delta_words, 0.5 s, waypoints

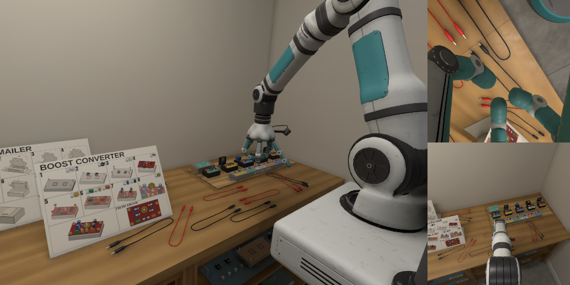R 188 314 852, 0 100 0, -79 0 -62, 21, tips 0 -19 133, 110 -36 132, 11 15 133, -11 15 133, -110 -36 132. Base. Camera 570, 1 28 96, 100 -4 0

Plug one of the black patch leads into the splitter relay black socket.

R near 1 tipaway 0 open 1t500500500i502499497m500500500r500500500l498499497 B520452499
